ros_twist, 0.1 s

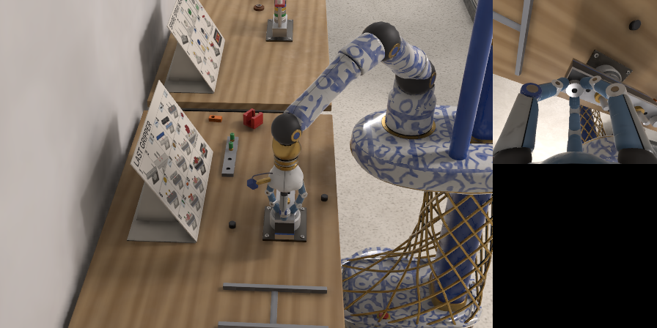R 422 423 989, 0 0 -100, -7 -100 0, 22, tips 0 -19 147, 16 8 146, -18 9 146. Base. Camera 408 1770 2142, 7 -80 -60, -100 -7 -2

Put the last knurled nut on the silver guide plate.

twist: {linear: {x: -0.001, y: 0.000, z: -0.007}, angular: {x: 0.00, y: 0.00, z: 1.99}}
gripper: {position: 0.024}
thumb: {thumb_x: 0.000, thumb_y: 0.000, thumb_z: 0.000}
index: {index_x: 0.003, index_y: 0.011, index_z: 0.001}
middle: {middle_x: -0.003, middle_y: 0.011, middle_z: 0.001}
cmd_vel: {linear: {x: 0.000, y: 0.000}, angular: {z: 0.00}}
